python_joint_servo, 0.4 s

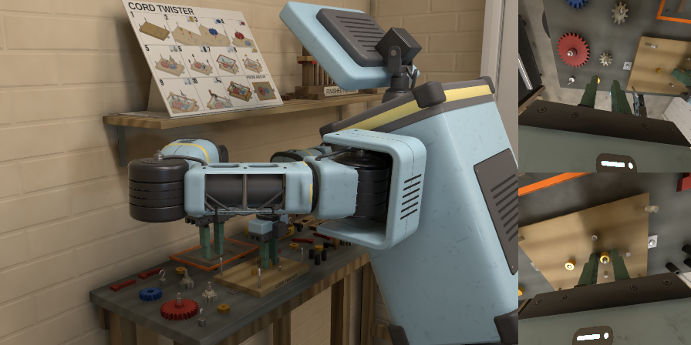R joints 107 10 -98 96 -97 82 -92, 426 21 31, 0 -1 -100, 0 -100 1, 25. L joints 117 54 -94 120 92 -88 59, 424 233 126, -1 0 -100, -13 -99 0, 25. Torso joints 437. Base. Camera -363 1039 540, 61 -76 -21, -78 -63 -1
right.servo_j([1.862, 0.170, -1.716, 1.681, -1.698, 1.428, -1.614])
right.gripper.move(0.025)
left.servo_j([2.041, 0.938, -1.641, 2.101, 1.600, -1.538, 1.032])
left.gripper.move(0.025)
torso.move(0.437)
base.move(0.000, 0.000, 0.000)

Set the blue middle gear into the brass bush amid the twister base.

right.servo_j([1.904, 0.205, -1.681, 1.734, -1.656, 1.466, -1.605])
left.servo_j([2.017, 0.927, -1.641, 1.987, 1.583, -1.530, 0.863])
left.gripper.move(0.061)
